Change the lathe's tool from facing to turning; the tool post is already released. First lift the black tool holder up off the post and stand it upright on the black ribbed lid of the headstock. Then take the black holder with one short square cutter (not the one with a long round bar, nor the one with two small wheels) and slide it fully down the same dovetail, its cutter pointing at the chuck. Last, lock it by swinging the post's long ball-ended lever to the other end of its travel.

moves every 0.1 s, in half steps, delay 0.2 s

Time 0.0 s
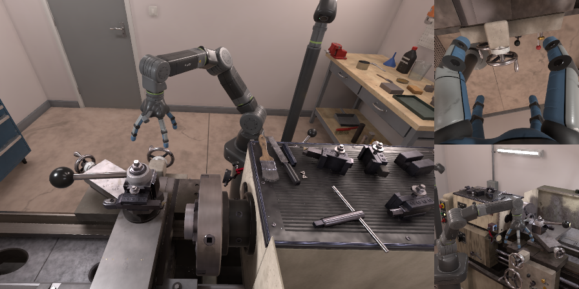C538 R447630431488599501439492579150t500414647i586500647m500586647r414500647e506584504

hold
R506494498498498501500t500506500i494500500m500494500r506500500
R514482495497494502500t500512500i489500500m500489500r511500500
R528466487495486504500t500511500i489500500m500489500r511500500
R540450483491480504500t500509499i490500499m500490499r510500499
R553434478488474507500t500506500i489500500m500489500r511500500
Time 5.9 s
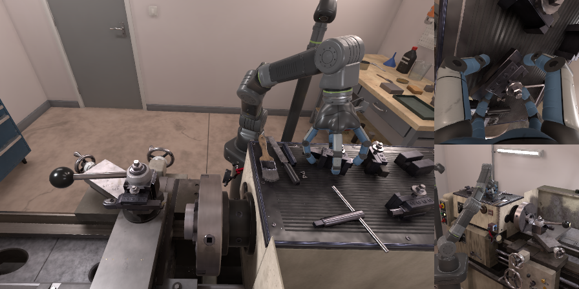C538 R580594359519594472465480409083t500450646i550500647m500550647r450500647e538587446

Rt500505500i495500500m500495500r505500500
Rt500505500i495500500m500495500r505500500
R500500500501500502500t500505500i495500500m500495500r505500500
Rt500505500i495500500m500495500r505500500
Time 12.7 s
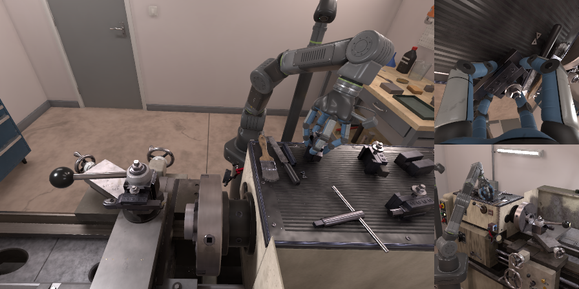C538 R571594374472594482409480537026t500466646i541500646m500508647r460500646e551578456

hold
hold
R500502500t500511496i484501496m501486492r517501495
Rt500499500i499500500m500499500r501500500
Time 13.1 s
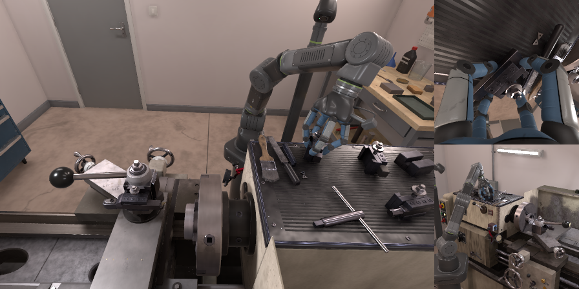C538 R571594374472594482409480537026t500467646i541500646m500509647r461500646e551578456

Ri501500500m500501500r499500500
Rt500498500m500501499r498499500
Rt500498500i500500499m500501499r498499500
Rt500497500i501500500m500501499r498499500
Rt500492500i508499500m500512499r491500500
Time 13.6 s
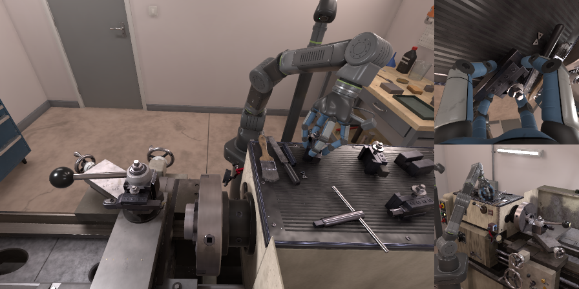C538 R571594374472594482409480537032t500465646i544501647m500512647r458501647e551578456

Rt500487500i515499500m500526498r484499499
Rt500488500i515499500m500530499r481499499
Rt500494500i508500500m500526500
Ri501500500m500517501r498500500
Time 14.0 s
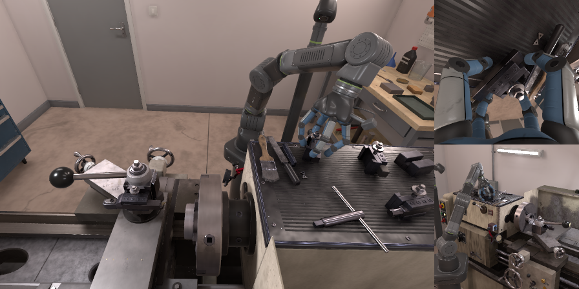C538 R571594374472594482409480537058t500454646i554500647m500528646r447500646e551578457

Ri497500500r505500501
R500492500i495500500
R500476500i495500500r505500500
R498460501i495500500r504500500
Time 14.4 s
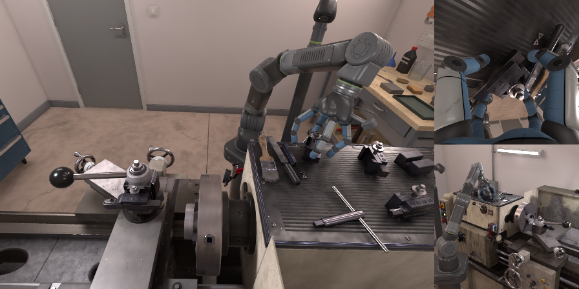C538 R571594374472594482409480537083t500450646i558500647m500549647r443500647e551578457

R498454501497500500500i495500500r505500500e529506489
R497450502493500500500e537500503
R493436508484500499500e528488521
R488424514476500498500
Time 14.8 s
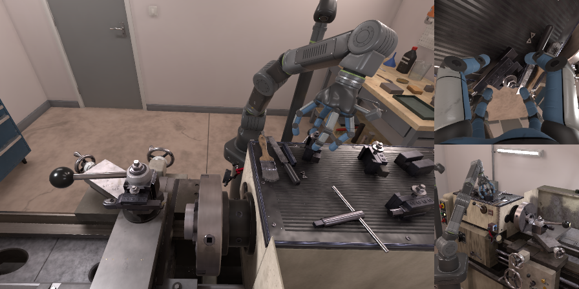C538 R571587374472594481409481537084t500450646i552500647m500550647r448500647e554580454

R477424522472500496500
R469434525473500497500
R468452524480500500500
R477468519486500501500
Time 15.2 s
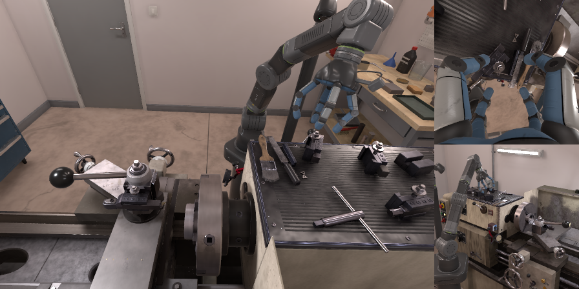C538 R568574376474591467409488539084t500450646i551500647m500550647r449500647e557577460

R488484511
R495492506
hold
hold
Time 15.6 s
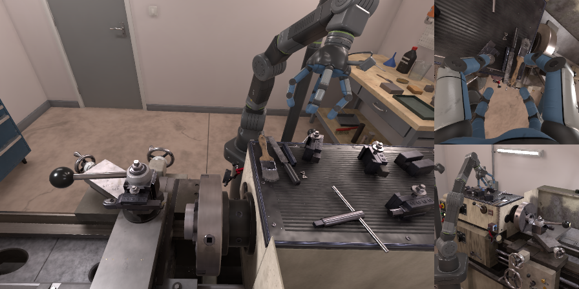C538 R564568379474588460409491540084t500450646i551500647m500550647r449500647e554572469

hold
Rt500498501i502500500m500502500r498500500
Rt500490503i517500501m500510502r483500501
Rt500479503i536500498m500522502r465500498
Rt500471500i546500492m500530500r454500492
Rt500476498i545500483m500526498r455500483
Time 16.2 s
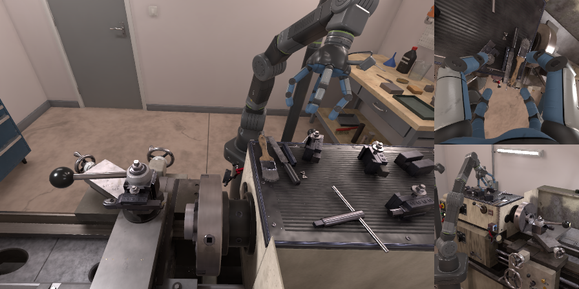C538 R564568379474588460409491540097t500443649i561500648m500556648r439500648e554572469

Rt500486497i526500487r474500487
Rt500494498i514500490r485500489
Ri507500494r493500494
hold
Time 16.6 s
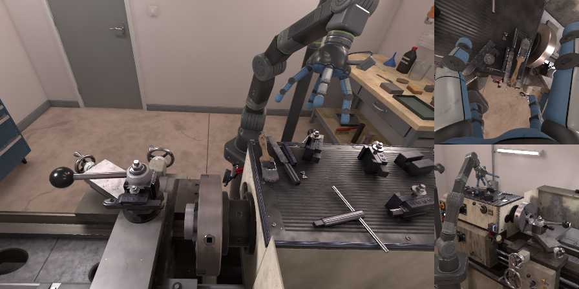C538 R564568379474588460409491540150t500416647i609500634m500585647r391500634e554572469

hold
hold
Re489500498
Re484502495
Re478504491
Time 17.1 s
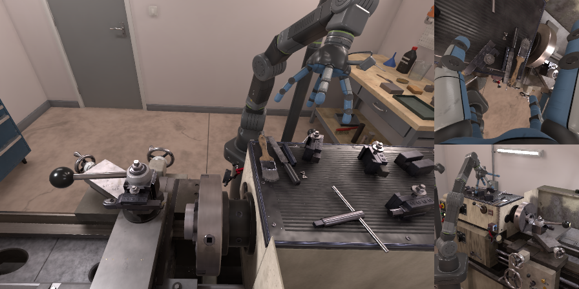C538 R564568379474588460409491540150t500414646i614500629m500586647r386500629e554572469

Re475506486
Re470508482
Re463510477
Re459512471
Re452516465
R492500499497498500500t500506500m500494500e443514470
R476502498496498501500t500512500m500489500e430512482
R452502498493496500500t500512500m500490499e418506503
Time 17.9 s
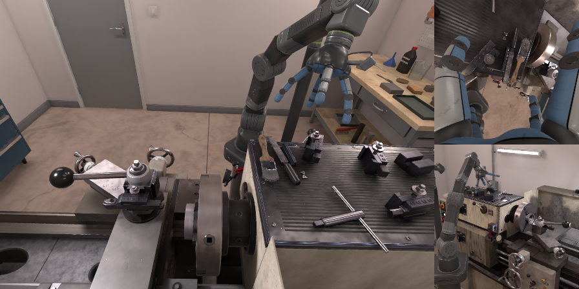C538 R564568379474588460409491540150t500414646i614500629m500586647r385500629e554573469

R428498503488496501500t500510500m500490499
R419498505487494502500t500507500m500490499
R422506502488494504500t500505500m500489500e446490562
R423510500491494504500t500505500m500488500e443498547
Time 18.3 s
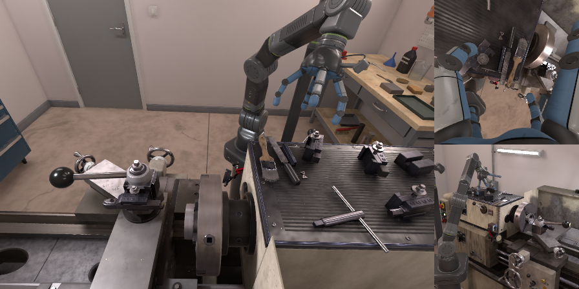C538 R559570379474587458408491539129t500428647i615500629m500573647r385500629e544573469

R423510497491494504500t500506500m500488500e435508533
R413510497491492504500t500507500m500488500
R396512497488492504500t500508500m500488500
R380518496486490505500t500508500m500488500
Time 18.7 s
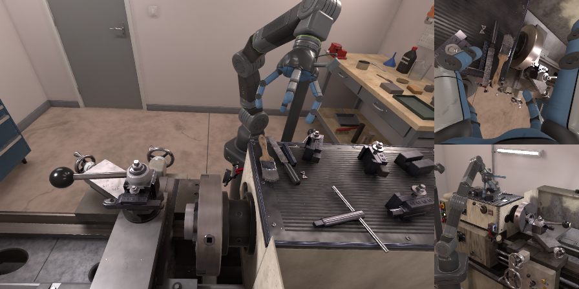C538 R545571378474583451407491536108t500435647i615500629m500559647r385500629e533573478

R375522492488490507500t500508500m500488500
R375528488489490505500t500508500m500488500
R377534484491492504500t500509500m500488500
R377540481492492503500t500512500m500488500
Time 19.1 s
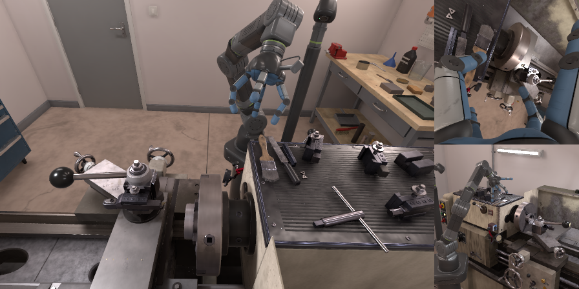C538 R524574377474578443405491531084t500445647i615500629m500545647r385500629e518577485

R382542478495492504500t500512500m500488500
R382544475498492504500t500513500m500493500
R384546474498492504500t500513500m500495500
R383548472498492504500t500513500m500496500
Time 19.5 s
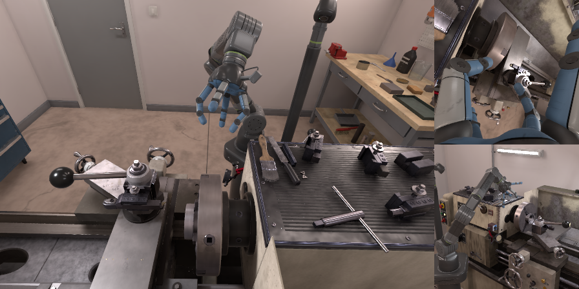C538 R502580374476574438404490526056t500459647i615500629m500531647r385500629e506584489

R383548472497494502500t500503499i499500500m500493498r501500501
R390550472498494501500t500510495i497500503m500481492r503500503
R398548473500494500500t500502499i501500500m500498499r500501500
R413548472506496498500t500509497i498500502m500492496r501500501
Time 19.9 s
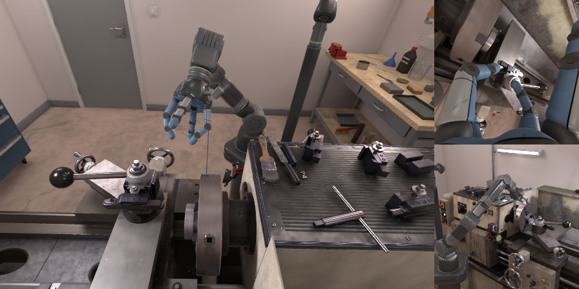C538 R480589368477573435403488521035t500473647i614500630m500524646r385500629e497592487

R425546473509498496500t500513495i495500504m500486493r504500503
R439544471512498493500t500497502i501500499m500507503r499500499
R446544470513500491500t500493504i503500497m500513506
R454540472513500491500
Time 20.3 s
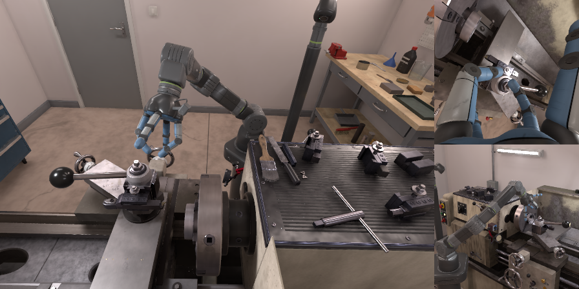C538 R463598363480575437402489518012t500483642i612500632m500511641r388500632e492598479

R465532479511500492500r498500498
R478520487509500496500
R491510494
hold
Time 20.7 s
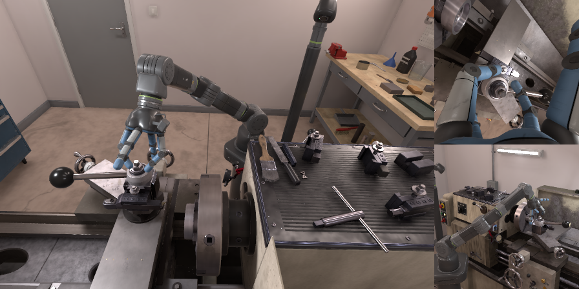C538 R454606358485581443402494516031t500476646i614500629m500523646r386500630e494603466

hold
hold
R498512494502500499500
R493526488506500498500
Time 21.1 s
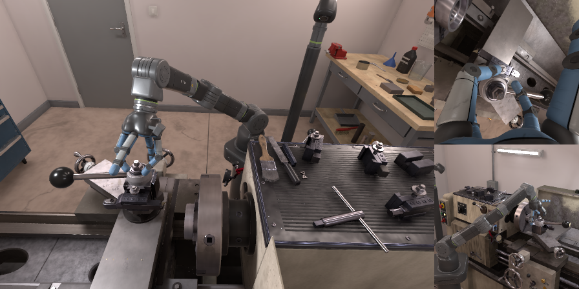C538 R453607358486582445402494516032t500476646i615500629m500524647r385500629e495603463

R487542479513500498500
R485550479516502498500
R489552481513502498500
R493546490512502499500
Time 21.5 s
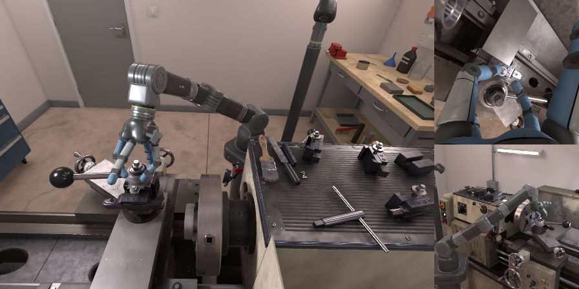C538 R451612355487585449401494516032t500476646i615500629m500524647r385500629e497605458

R498542494510500500500
R499538496509500498500
R499530498509500498500
R500524500
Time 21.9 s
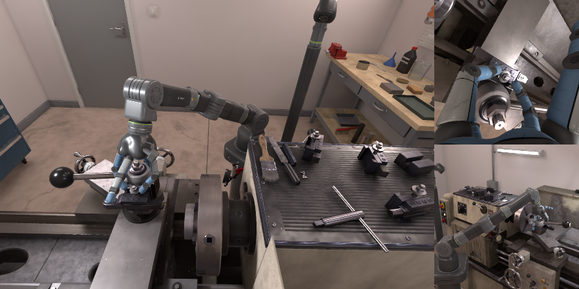C538 R450621354487589456402494516032t500476646i615500629m500524647r385500629e500608451

R498516501504500499500
R498512501m496500500
Rt500502500m495497500
Rt500504501m496495500
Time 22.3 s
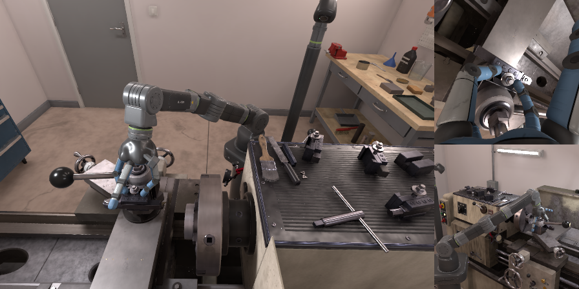C538 R451624354488590459401494516032t500477646i615500629m504524647r384500628e500609449

hold
Rt500504500m496493499
Rt500505500m496492499
hold
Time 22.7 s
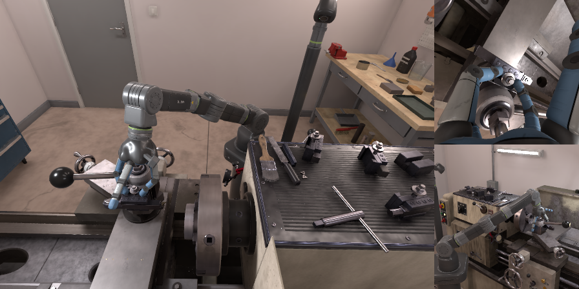C538 R451624354488590459401494516028t500480647i615500629m504524648r384500628e500609449

Rt500500501m495492499
Rt500498500m495491499
Rm495492499
Rt500510496i498500502m495485492r503500503
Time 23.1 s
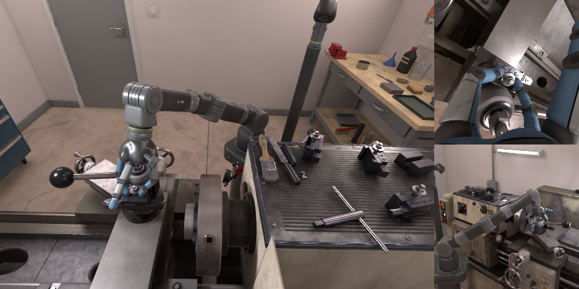C538 R451624354488590459401494516021t500483647i615500629m505519648r384500628e500609449

Rt500519490i495500504m495473483r506500505
Rt500525485i494500505m495465474
Ri494500505m495465474r506500505
Rt500522487i494500505m495465474r506500505
Ri493500505r506500505
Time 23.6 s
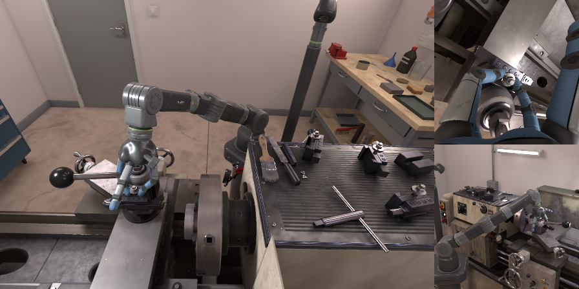C538 R451624354488590459401494516014t500486645i611500632m505516647r387500630e501610449

Ri493500504m495465474
Ri493500504r506499505
Ri493500504
Ri493500504r506499505
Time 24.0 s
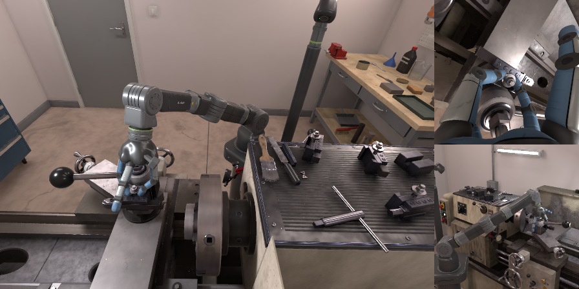C538 R451624354489591459401495515013t500487644i603500638m505516647r388501631e501610448

Ri493500504
Ri494500503
hold
hold
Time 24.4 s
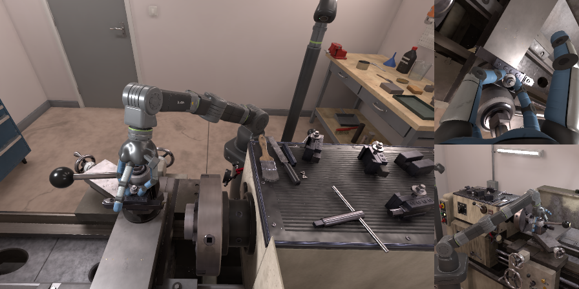C538 R451624354489591459401495515013t500487644i594500643m505516647r388501632e501610449

R494498499498502501500
R494490502497502502500
R496482501495500504500
R496476501492500503500
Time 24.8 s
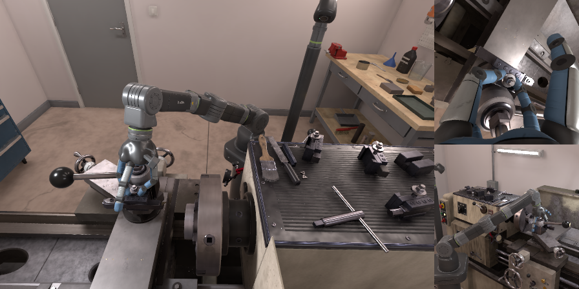C538 R451624354489591459401495516013t500487645i591500644m505516647r389500632e501610448

R496468501492500503500
R497464502492502503500
R497462502492500503500t500522486i499500501r506501505
R498464504492500503500
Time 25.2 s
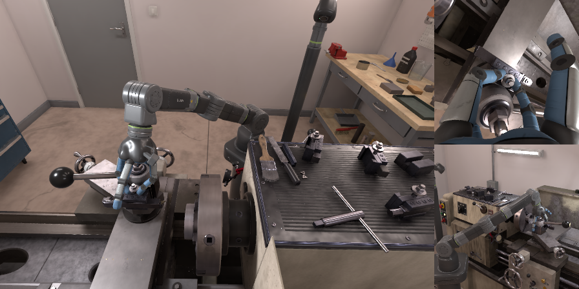C538 R451622354488589456401495516013t500487645i591500644m502516647r390499633e499609451

R498470504r507501505
hold
hold
Rt500521486r507501504
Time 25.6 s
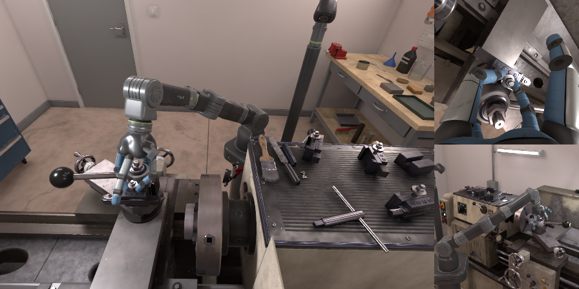C538 R451619354488588454401495516013t500487645i590500645m501516647r393499635e499608452

hold
R498482504r507500504
R498474504497502502500
R498464504492502503500
R498456504491502504500r507500504
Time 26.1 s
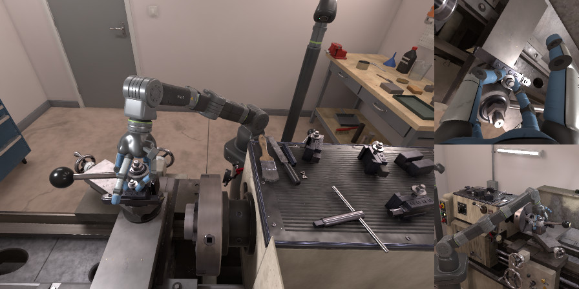C538 R451619354488588454401495516013t500487645i590500645m501516647r396500637e500608451

R499450506490500503500
R501446504490500503500
R501446504488500504500
R502448503488502504500
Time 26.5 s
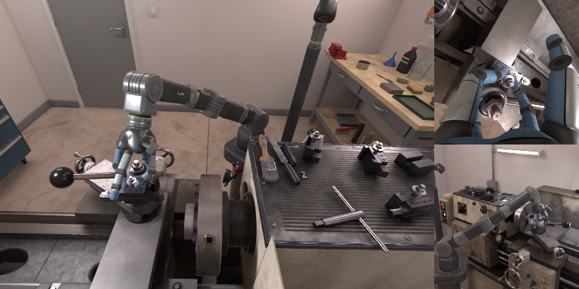C538 R450615354488586451401495516013t500487645i590500645m501516647r396500637e500607452

R505448504488502504500
R518446504
R531448505494500502500
R548438507
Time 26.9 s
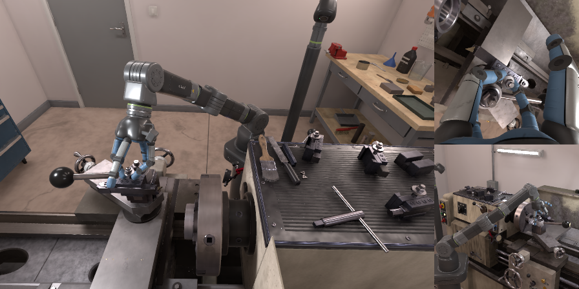C538 R450607354486582445401495516011t500488644i590500645m498515647r396499637e501604454

R555434514497500500500
R564432523m502466475r505500503
R570434528m507468477r505500503
R575434532
